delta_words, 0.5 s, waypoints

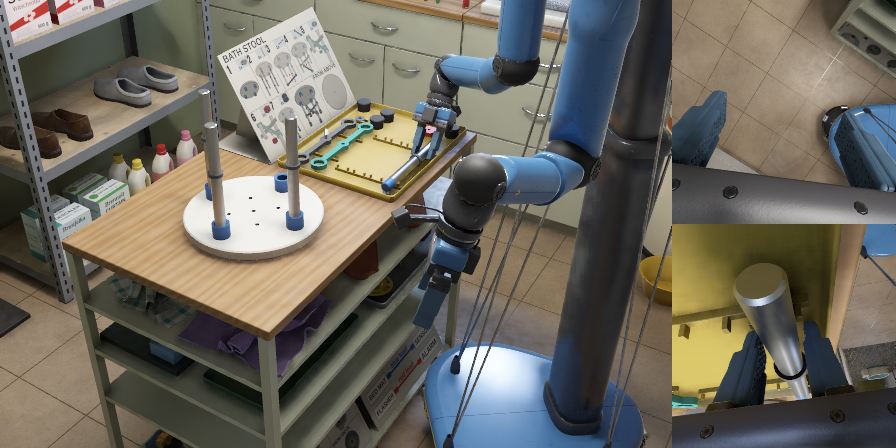R 218 1022 1839, -30 84 -46, 84 1 -54, 35. L 137 816 995, -30 95 -7, 17 12 98, 94. Base. Camera 1047, 0 56 83, 100 1 0

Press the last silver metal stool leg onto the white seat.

R right 0 tipaway 0 close 35 L right 0 B500500500
